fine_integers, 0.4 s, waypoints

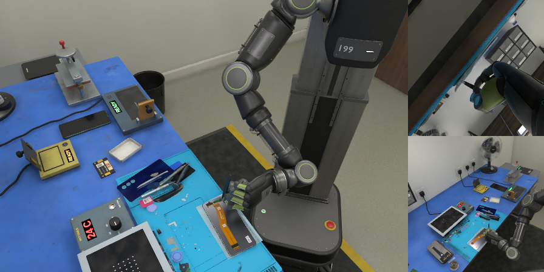R 424 -268 812, -8 -100 -5, 100 -8 5, 0, tips 18 42 97, 23 56 96, 7 50 61, -12 48 55, -26 45 51. Camera 934 -178 1502, -70 -19 -69, -26 97 -1
42442,-26778,81249,13292,11704,-12045,0,1781,4223,9742,2251,5585,9554,690,5031,6104,-1233,4809,5526,-2639,4548,5114

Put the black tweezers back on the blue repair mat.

42517,-26615,81259,11619,13224,-10403,0,2228,5497,9076,2634,4197,8082,686,5034,6142,-1237,4819,5591,-2622,4554,5164
